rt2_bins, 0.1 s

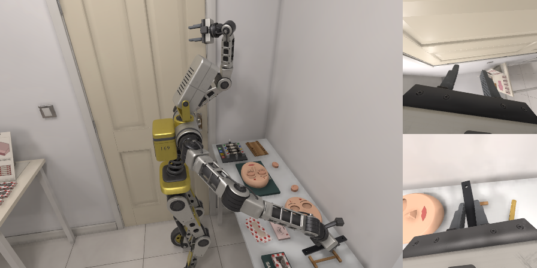R 567 -569 76, 67 10 -73, 15 -99 0, 21. L 128 241 785, -81 57 -15, -6 -33 -94, 50. Base. Camera -30 -1093 960, 12 85 -51, 99 -16 -3

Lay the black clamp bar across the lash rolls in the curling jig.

0 124 144 137 128 128 135 220 128 128 128 128 128 128 139 128 128 128
